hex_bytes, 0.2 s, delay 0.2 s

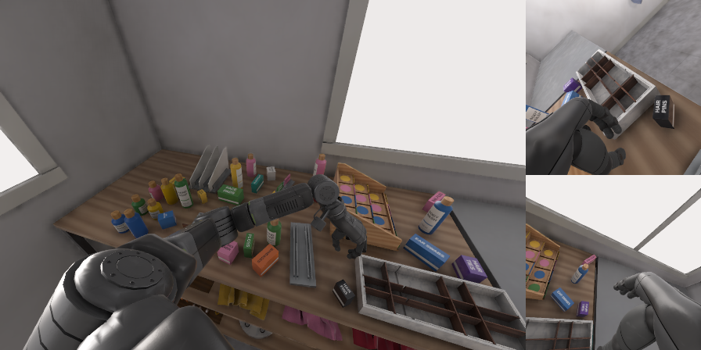R 505 195 228, 0 100 0, 67 0 74, 96, tips 15 -12 123, 21 106 124, 4 106 125, -13 107 122, -28 104 102. L 243 545 341, 0 100 0, -89 0 46, 21, tips 15 -29 124, 24 -65 125, 6 -65 125, -10 -41 66, -21 -39 59. Base. Head 42 36. Camera 642, -1 60 80, 100 1 0

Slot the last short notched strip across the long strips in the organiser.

8068017FF8027F88000008008008008008008008008008008008008008008008008028067FF800800800C978008008008008008008008008008008008008008008007EE9C37A3800800
